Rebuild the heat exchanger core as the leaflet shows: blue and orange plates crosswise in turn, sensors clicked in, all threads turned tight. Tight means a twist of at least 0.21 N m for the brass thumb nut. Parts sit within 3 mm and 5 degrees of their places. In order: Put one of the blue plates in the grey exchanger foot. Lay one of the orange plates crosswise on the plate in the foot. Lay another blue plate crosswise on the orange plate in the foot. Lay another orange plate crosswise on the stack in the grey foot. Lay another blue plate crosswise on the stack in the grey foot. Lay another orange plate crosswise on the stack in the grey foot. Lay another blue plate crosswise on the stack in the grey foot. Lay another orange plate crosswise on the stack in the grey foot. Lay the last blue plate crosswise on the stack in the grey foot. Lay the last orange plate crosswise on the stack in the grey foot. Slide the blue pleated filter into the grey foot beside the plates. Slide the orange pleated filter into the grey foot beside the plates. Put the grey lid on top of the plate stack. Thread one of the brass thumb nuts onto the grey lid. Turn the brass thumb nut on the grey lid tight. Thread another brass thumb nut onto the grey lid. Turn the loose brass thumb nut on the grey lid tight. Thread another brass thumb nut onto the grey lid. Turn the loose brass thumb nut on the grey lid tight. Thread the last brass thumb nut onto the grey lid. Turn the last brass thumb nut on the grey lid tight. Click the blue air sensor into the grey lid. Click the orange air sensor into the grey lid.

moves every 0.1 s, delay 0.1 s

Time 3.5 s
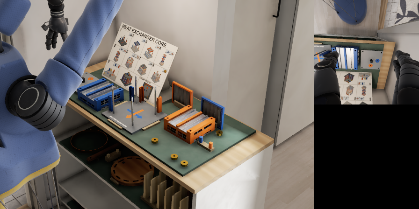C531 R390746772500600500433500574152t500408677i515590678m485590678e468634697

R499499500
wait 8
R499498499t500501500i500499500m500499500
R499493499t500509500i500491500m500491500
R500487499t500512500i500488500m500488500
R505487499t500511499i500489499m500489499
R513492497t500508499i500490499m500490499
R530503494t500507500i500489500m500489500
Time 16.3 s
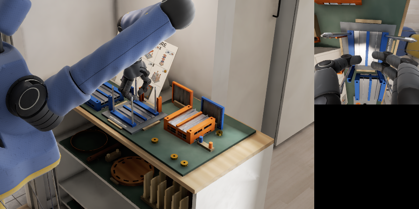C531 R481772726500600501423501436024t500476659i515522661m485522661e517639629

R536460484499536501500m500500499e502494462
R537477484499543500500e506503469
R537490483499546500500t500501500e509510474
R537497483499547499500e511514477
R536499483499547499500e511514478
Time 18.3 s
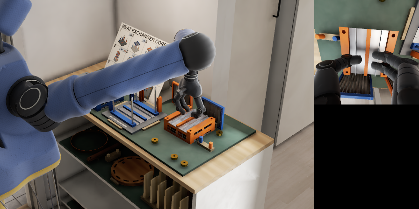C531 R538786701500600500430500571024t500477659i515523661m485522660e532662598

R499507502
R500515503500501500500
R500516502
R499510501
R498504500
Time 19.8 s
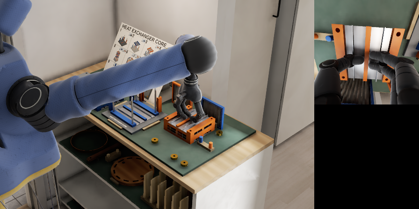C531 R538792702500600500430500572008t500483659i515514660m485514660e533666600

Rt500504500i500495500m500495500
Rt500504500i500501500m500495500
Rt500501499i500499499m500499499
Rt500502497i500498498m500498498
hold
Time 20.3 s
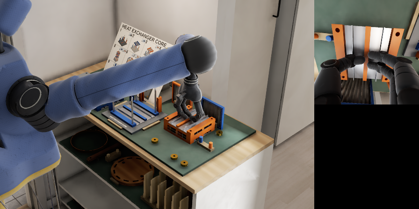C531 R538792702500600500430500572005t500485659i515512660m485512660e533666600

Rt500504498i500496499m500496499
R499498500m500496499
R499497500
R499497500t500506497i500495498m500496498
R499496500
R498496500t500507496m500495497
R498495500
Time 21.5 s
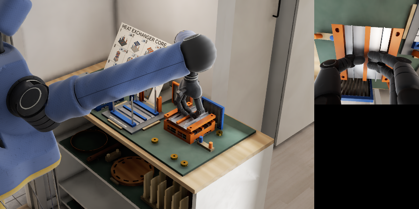C531 R537783702500600500430500572005t500485659i515512661m485512661e531659599

R459441524500501500500e485470515
R452445529e484471522
R448453530499501501500e485474527
R447469531499501501500e488481531
R447484531e491488534
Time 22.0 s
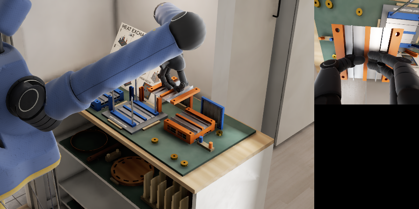C531 R515756715501600500431500572005t500485659i515512661m485512661e522644610

R447495530500501501500e493493536
R448498530e493495537
R450502528500501501500e494499537
R454506525e495502535
R467510518
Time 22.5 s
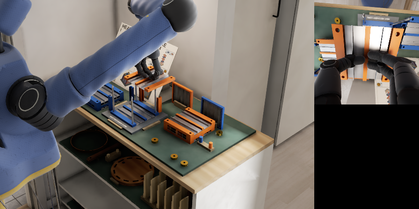C531 R489755730500600499432501574005t500485659i515512661m485512661e517640630

R482512510
R493508503
hold
R498498500
hold
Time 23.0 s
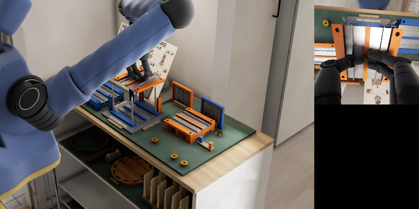C531 R482760733500600500432500574005t500485659i515512661m485512661e518642634

hold
hold
R494501496
R489504492
R484505489501501499500
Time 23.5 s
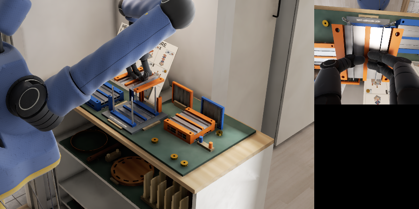C531 R481760733499600500432500574005t500485659i515512661m485512661e518643634

R484506490
R488508493500500500500e502503500
R494510498
R498514500
R500520500
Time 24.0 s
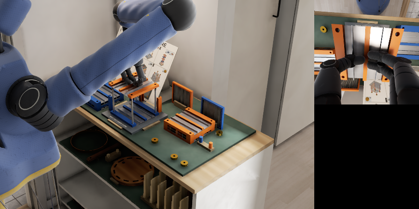C531 R476765729500600500433500574005t500485659i515511661m485512661e519645634

R499529500
R498536500e510522511
R498541500e509524514
R499541500e510525513
R499539499e510527512
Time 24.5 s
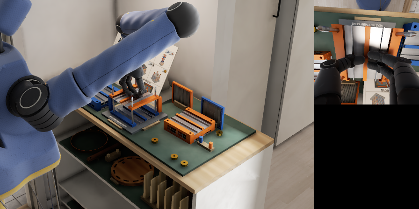C531 R476786729500600500433500574005t500485659i515512661m485512661e524656641

R498535499e509525510
R498525500e506519508
R498513500
R499504500
hold
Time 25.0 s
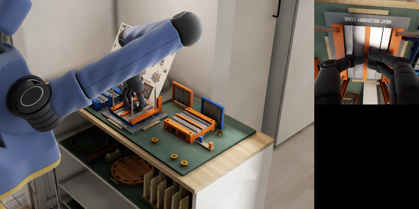C531 R476798729500600500433500574005t500485659i515512661m485512660e526663645

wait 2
R498500500t500503498i500497499m500497498
R498499500t500500501i500499500m500499500
R498494500t500498500i500502500m500502500
R498485501t500497500i500503500m500503500
R495467503t500496500i500506500m500506500
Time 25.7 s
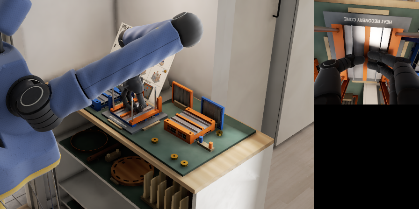C531 R476796729500600500433500574007t500483660i515513661m485513660e526662644

R490450507500498500500t500495500i500507500m500507500e486470494
R480441516500492499500t500497499e479462503
R470441526499483500500e473463516
R464454532499470500500e471469526
R463471534499460500500e472476532
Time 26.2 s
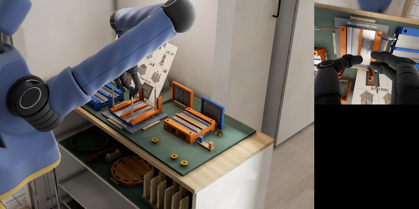C531 R465769738500600500417500555018t500479659i515519661m485519660e514644649

R462486533500455500500i500500499e473484536
R462494533500454500500e473489537
R462500532500454500500e473492538
R461504532500455500500e472494539
R462518531500455500500e474502543
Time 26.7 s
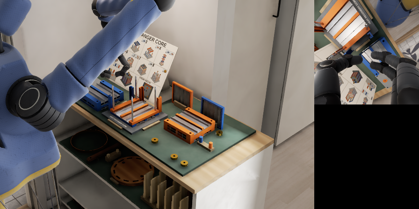C531 R447766754500600500401500484019t500479659i515519660m485520661e498637669

R464534529500458500500e477513545
R473547523501468501500e486523542
R484550514501480501500
R493538506501490500500
R497523500
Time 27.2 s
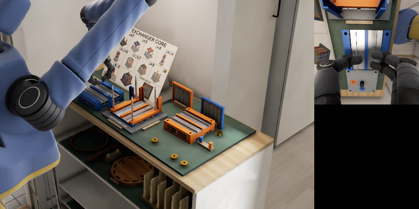C531 R434786765500600499426499433019t500479659i515519660m485520661e490646689

R498509499
hold
hold
hold
R499505501501501500500
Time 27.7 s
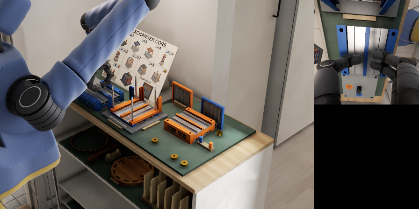C531 R433790765500600500427500432019t500479659i515519660m485520661e491648690

R499511502
R499512502500501500500
R499509501
hold
hold
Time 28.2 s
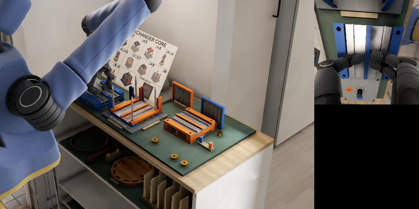C531 R433795766500600500426500433019t500479659i515519660m485520661e492652692

hold
hold
Rt500504500i500496500m500495499
Rt500505500i500495500
Rt500505500m500495500
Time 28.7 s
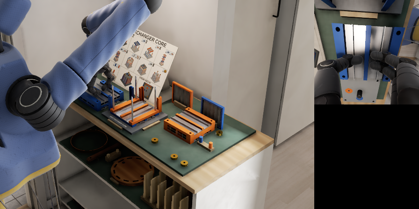C531 R434795766500600500426500433013t500482659i515517660m485516660e492652692

Rt500504500i500495500m500495500
Rt500503500i500495500m500495500
Rt500503500i500495500m500495500
Rt500504500i500501500m500501500
Rt500501499i500499499m500499499
R499500500t500503497i500497498m500497498
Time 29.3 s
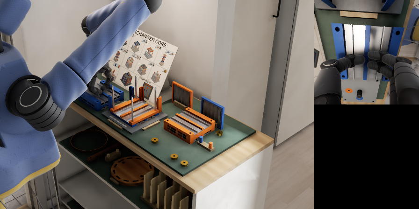C531 R434795766500600500426500433005t500486659i515513660m485513660e492652692

Rt500504496i500495497m500494497
hold
Rt500505497i500495498
R499498500
R499497500
hold
R498496500
R498495500
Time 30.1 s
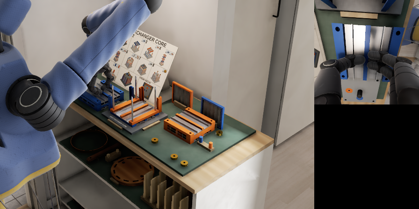C531 R434794766500600500426500433005t500485659i515512660m485512660e492651691

R499491500e498495497
R499484500e498491494
R502467497e500481484
R508450492e502471472
R517440484e505465459
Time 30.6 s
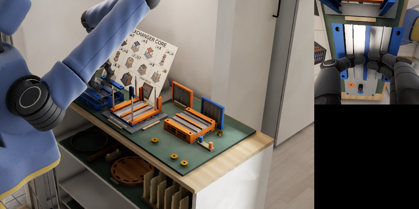C531 R436782764500600501426501433005t500485659i515512660m485512660e491643684

R524438477e508465450
R529441473e510468446
R531449472e510474448
R531467472e512485456
R530484472e515494463
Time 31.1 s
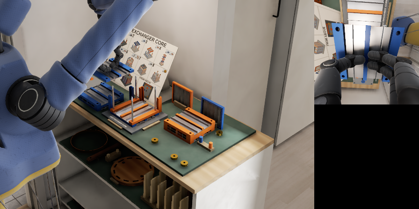C531 R451755751500600501426501433005t500485659i515512660m485512660e496628657

R530495473e516499467
R530498473499500500500e516501467
R530499472e516502466
R530499472e515503467
R529504473e515505470
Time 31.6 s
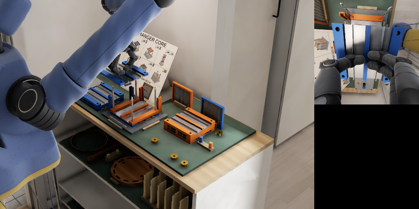C531 R467755736500600501426500433005t500485659i515512660m485512660e505628639

R526509475e514508475
R518514483e512510485
R509514490e509510495
R502509496e506506500
R499502499e503502500
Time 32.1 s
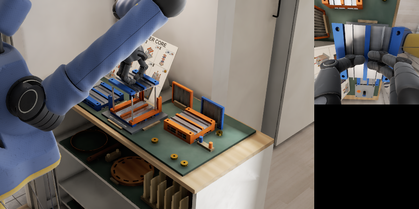C531 R476761728500600500426500433005t500485659i515512660m485512660e510631632

hold
hold
R499503501
R499509501
R499512501
